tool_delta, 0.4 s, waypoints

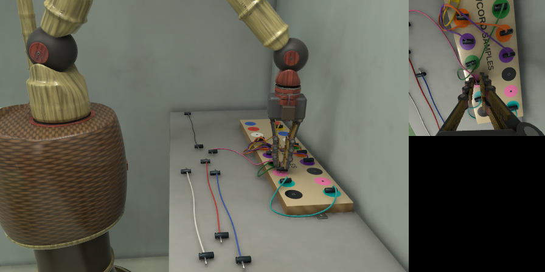R 208 413 853, 0 100 0, 100 0 -8, 14. Base. Camera 475, 0 37 93, 100 0 0

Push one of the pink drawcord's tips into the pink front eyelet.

R501493519501500500499 B500500500
